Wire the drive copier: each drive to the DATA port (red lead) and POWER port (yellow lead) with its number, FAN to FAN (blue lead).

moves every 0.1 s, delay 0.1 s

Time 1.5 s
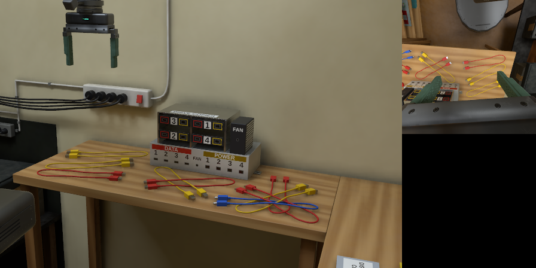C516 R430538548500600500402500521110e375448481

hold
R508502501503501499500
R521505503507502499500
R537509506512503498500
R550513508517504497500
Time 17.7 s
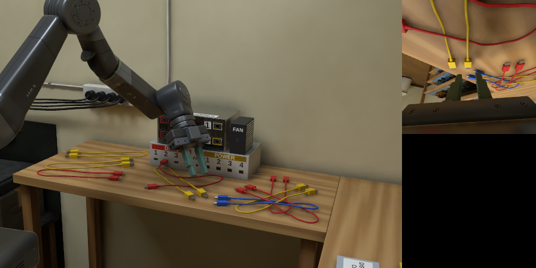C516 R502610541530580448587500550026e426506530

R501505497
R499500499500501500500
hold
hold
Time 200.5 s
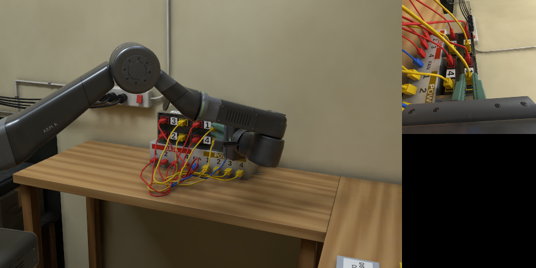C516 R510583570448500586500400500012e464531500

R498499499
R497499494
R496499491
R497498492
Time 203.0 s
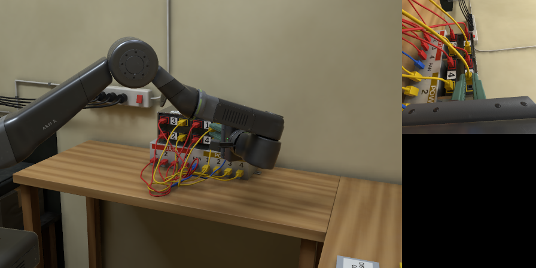C516 R509583568451500587500400500012e462528499

hold
R499499500
R500499502
R502498505
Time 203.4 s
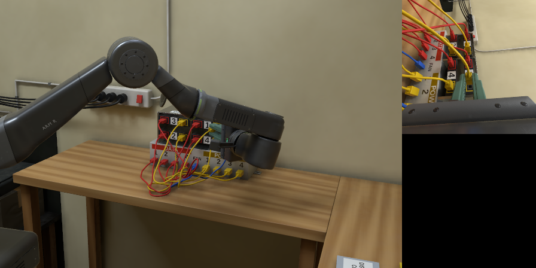C516 R509583568451500587500400500012e462528499

R502499506500499500500
R501499506
R501499506
R501498505
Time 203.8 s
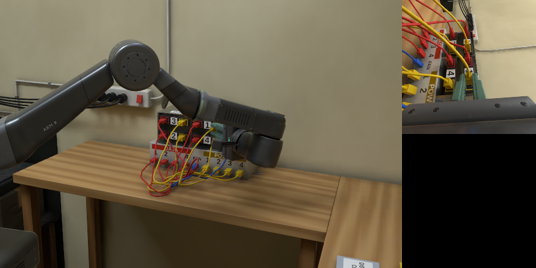C516 R510583571450500587500400500012e463530500

R500498506
R500498506
hold
hold
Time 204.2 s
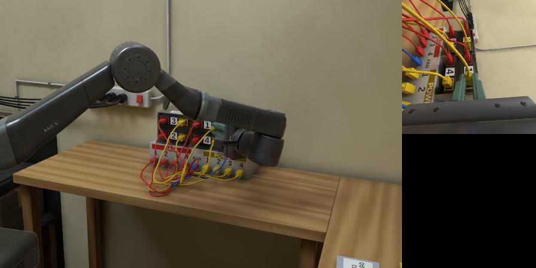C516 R511583572450500586500400500012e463531501

R499498503501501500500
hold
R499498504
R500498508501502500500
R500498513501503500500
R500498514501504500500
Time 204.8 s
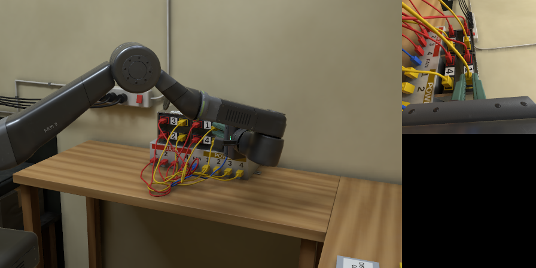C516 R511583572450500587500400500012e463531501

R500498514
hold
hold
R499498505500501500500
R498498501500499500500
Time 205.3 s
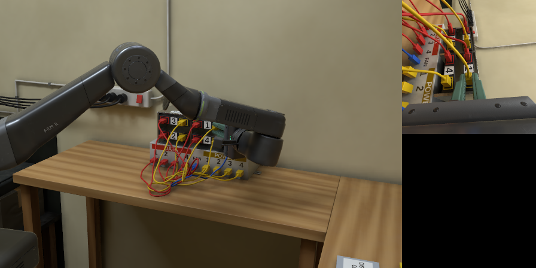C516 R512583573451500587500400500012e463531501

R498498505501501500500
R498498511501503500500
R499498514
R499498515500503500500
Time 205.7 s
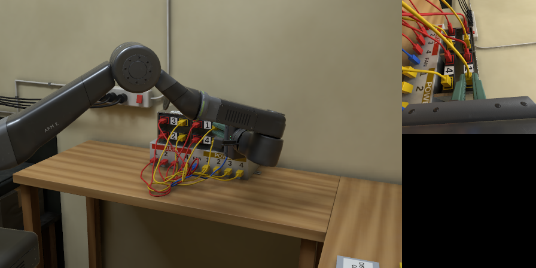C516 R512583573451500587500400500012e463531501

hold
hold
R499498506501501500500
R498498499501499500500
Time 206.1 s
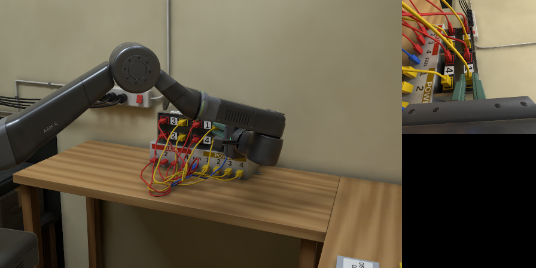C516 R512583573451500587500400500012e463531502

R498498498
R497498499500499500510
hold
hold
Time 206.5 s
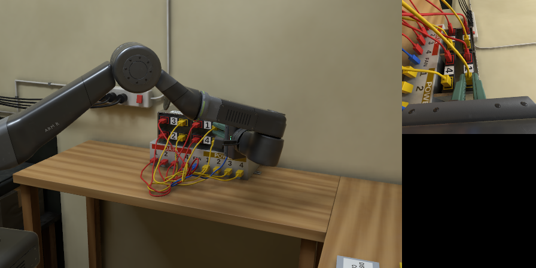C516 R512583573451500587500400500012e463531501

hold
hold
hold
hold
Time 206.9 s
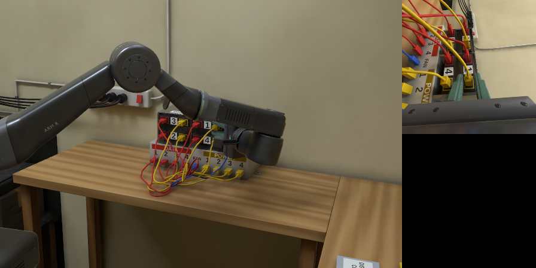C516 R511583573450500587500400500022e463531501

hold
hold
R502499490
R505499480
R505495471
